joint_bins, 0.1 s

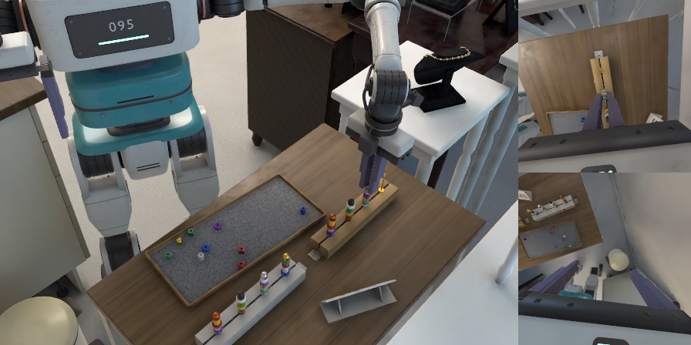R joints 142 36 -114 88 -50 101 -132, 425 -200 384, 0 0 -100, 0 -100 0, 128. L joints 108 70 -116 93 -85 81 138, 452 436 97, 0 0 -100, 90 44 0, 13. Torso joints 387. Camera 1153 -36 966, -66 21 -72, 30 95 0

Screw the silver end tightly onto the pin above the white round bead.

128 128 128 128 128 128 128 255 126 127 130 128 127 129 86 16 128
